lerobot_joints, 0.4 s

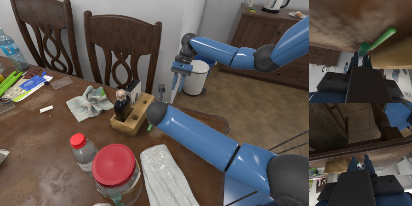R joints 20 21 68 34 -101 71, 529 -251 57, -1 58 -81, -100 -2 -1, 25. L joints -20 19 65 40 -66 107, 544 -92 43, 12 -66 -74, 99 14 3, 17. Torso joints 704. Base. Camera 431 338 558, 23 -65 -72, -93 -37 3
{"right_j1.pos": 20.2, "right_j2.pos": 20.8, "right_j3.pos": 68.1, "right_j4.pos": 33.7, "right_j5.pos": -101.1, "right_j6.pos": 71.5, "right_grip.pos": 26, "left_j1.pos": -20.1, "left_j2.pos": 19.0, "left_j3.pos": 65.3, "left_j4.pos": 39.6, "left_j5.pos": -65.7, "left_j6.pos": 106.9, "left_grip.pos": 18, "t1.pos": 703.8, "forward.pos": 0.0, "left.pos": 0.0, "turn_left.pos": 0.0}

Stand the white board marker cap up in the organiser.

{"right_j1.pos": 20.2, "right_j2.pos": 20.8, "right_j3.pos": 68.1, "right_j4.pos": 33.7, "right_j5.pos": -101.1, "right_j6.pos": 71.5, "right_grip.pos": 26, "left_j1.pos": -21.8, "left_j2.pos": 16.8, "left_j3.pos": 81.0, "left_j4.pos": 25.1, "left_j5.pos": -72.6, "left_j6.pos": 97.5, "left_grip.pos": 0, "t1.pos": 703.8, "forward.pos": 0.0, "left.pos": 0.2, "turn_left.pos": 0.0}
